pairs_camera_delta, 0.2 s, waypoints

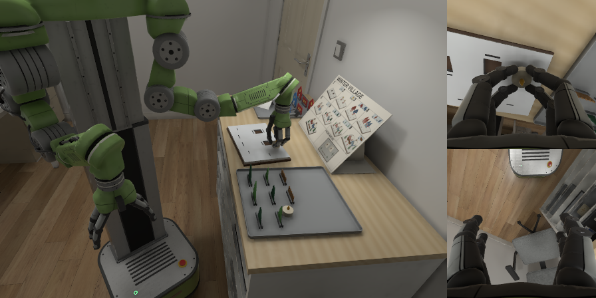R -262 201 683, -3 82 57, 80 -32 51, 126, tips 18 -74 147, 18 74 147, -18 74 147, -18 -74 147. L 227 -29 1110, -3 83 56, 40 53 -75, 11, tips 19 14 146, 18 -13 146, -18 -14 145, -18 14 146. Base. Camera 1524, 3 -82 -57

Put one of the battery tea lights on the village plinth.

R: position x=+0 y=+0 z=+0 | L: position x=-15 y=-20 z=+34 rotation rx=+0.7 ry=-6.1 rz=-3.9 grip=-11 thumb thumb_x=-1 thumb_y=-4 thumb_z=-1 index index_x=+0 index_y=+7 index_z=-3 middle middle_x=+0 middle_y=+7 middle_z=-2 ring ring_x=+0 ring_y=-8 ring_z=-3 | base forward=+0 left=+0 turn_left=+0.0
